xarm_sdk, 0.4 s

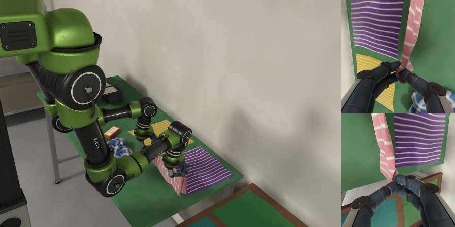R 547 -147 157, 45 1 -89, 89 1 45, 0, tips 0 -7 145, 12 3 147, -12 3 146. L 544 75 155, 45 0 -89, -89 0 -45, 0, tips 0 9 145, 12 -2 145, -12 -4 146. Base. Camera -150 -887 1071, 54 66 -52, 80 -59 9
right.set_servo_cartesian([546.6, -147.4, 156.8, 153.0, -0.1, 90.5])
right.set_gripper_position(0)
right.move_thumb(0.0, -6.9, 144.6)
right.move_index(11.5, 3.1, 146.6)
right.move_middle(-11.5, 2.6, 145.9)
left.set_servo_cartesian([544.5, 75.0, 154.8, -153.0, 0.1, -89.7])
left.set_gripper_position(0)
left.move_thumb(0.0, 8.7, 144.9)
left.move_index(11.5, -2.3, 145.4)
left.move_middle(-11.5, -3.6, 146.4)
base.move(0.0, 0.0, 0.0)

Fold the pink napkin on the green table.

right.set_servo_cartesian([545.8, -148.0, 153.0, 152.6, -0.2, 90.5])
right.move_thumb(0.0, 20.3, 127.1)
right.move_index(11.5, -19.9, 133.5)
right.move_middle(-11.5, -18.9, 133.8)
left.set_servo_cartesian([543.5, 75.5, 151.0, -153.0, 0.1, -89.7])
left.move_thumb(0.0, -19.8, 127.7)
left.move_index(11.5, 17.8, 133.6)
left.move_middle(-11.5, 18.8, 133.8)
base.move(0.0, 0.1, 0.0)
